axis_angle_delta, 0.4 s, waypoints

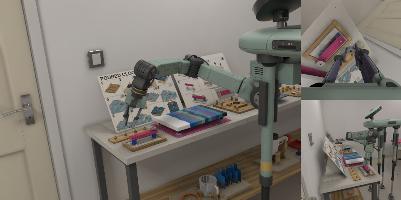R 469 558 106, 34 21 -92, 59 71 38, 23. Base. Camera -660 1100 539, 83 -48 -26, -52 -85 -9

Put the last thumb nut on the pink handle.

position: -0.7 -0.2 0.2; rotation: -0.27 -0.24 0.93 18.0; gripper: 1.7
